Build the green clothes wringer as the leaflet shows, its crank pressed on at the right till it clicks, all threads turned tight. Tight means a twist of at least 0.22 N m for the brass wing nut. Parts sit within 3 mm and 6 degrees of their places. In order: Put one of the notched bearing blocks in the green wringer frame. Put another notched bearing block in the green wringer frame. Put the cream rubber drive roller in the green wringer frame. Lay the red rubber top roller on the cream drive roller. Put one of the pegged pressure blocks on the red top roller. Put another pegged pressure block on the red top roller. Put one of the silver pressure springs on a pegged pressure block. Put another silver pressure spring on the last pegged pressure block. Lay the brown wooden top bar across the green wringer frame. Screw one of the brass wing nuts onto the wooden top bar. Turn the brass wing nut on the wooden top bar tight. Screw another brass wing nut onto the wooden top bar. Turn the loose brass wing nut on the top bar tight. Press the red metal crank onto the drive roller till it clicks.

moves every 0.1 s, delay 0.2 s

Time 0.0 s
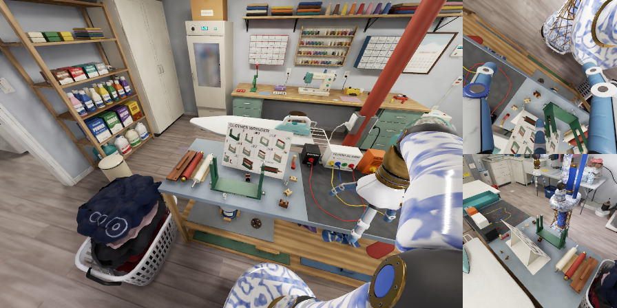C539 R592601308500600500401500512142t500418647i571541647m429541647e538532248

hold
R500497500
R500490500e500491500
R500482500e500482500
R500477500e500477500
R500476500e500478500
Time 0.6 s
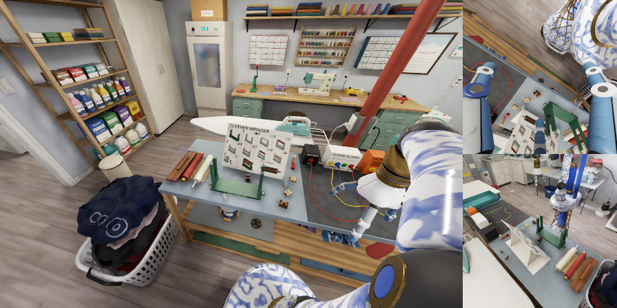C539 R592601308500600501401500512142t500418647i571541647m429541647e538532248

R500478500e500478500
R500486500e500481500
hold
R500499500
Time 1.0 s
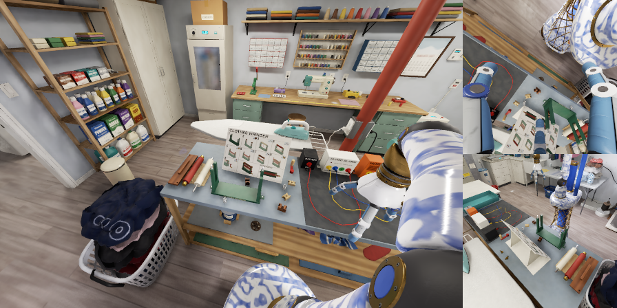C539 R592602308500600500401500512142t500418647i571541647m429541647e538533248

hold
hold
hold
B502498499
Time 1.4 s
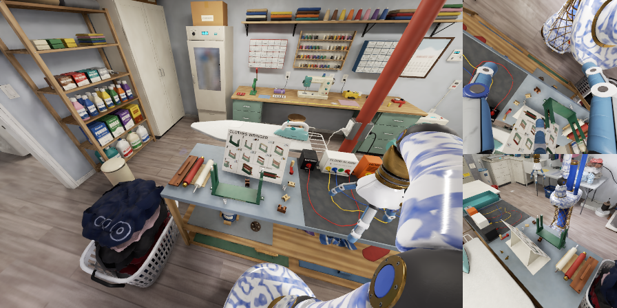C539 R592602308500600500401500512142t500418647i571541647m429541647e538532248

B508492496
B518482492
B529471487
B536463484
B540459482
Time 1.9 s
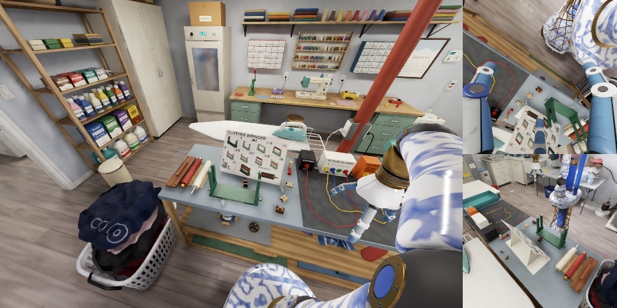C539 R592601308501600501401500512142t500418647i571541647m429541647e538532248

B540458481
B538461482
B532467485
B524476489
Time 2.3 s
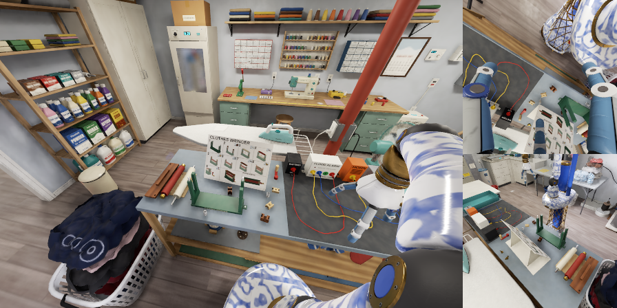C539 R592602308500600500401500512142t500418647i571541647m429541647e540532250

B513487494
hold
hold
hold
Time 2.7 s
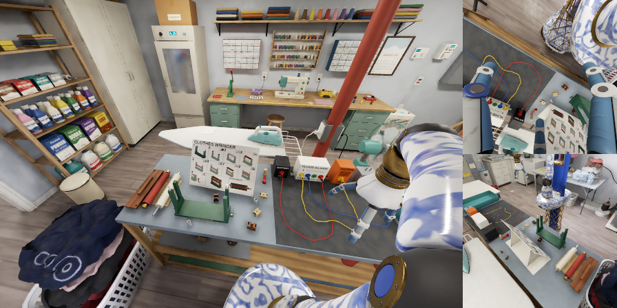C539 R592602308500600500401500512142t500418647i571541647m429541647e537532248

hold
hold
hold
R497504502t500503500i497498500m503498500
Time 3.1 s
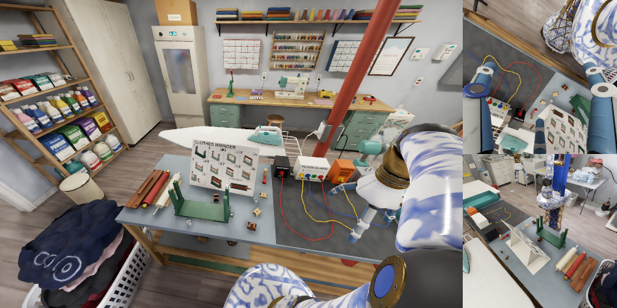C539 R592601308500600500401500512142t500418647i571541647m429541647e538532248

R494508504t500509500i493496500m507496500
R491512505500501500500t500512500i490494500m510494500
R489515506t500510500i491495500m509495500
R486519508500502500500t500507500i491495500m509495500
